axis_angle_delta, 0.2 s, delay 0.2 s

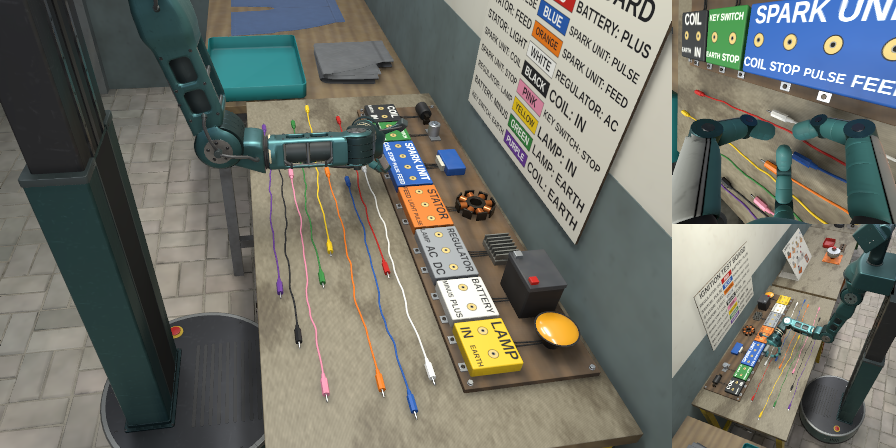R 476 156 48, 18 53 -83, -26 -79 -56, 23, tips 0 -20 136, 17 10 137, -17 10 137. Base. Camera 233 -894 755, 13 75 -65, 99 -14 3

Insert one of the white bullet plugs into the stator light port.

position: 0.4 2.0 -3.1; rotation: 0.01 0.03 -1.00 6.2; gripper: 2.3; thumb: 0.0 0.0 0.1; index: 0.0 0.0 0.0; middle: 0.0 0.0 0.0
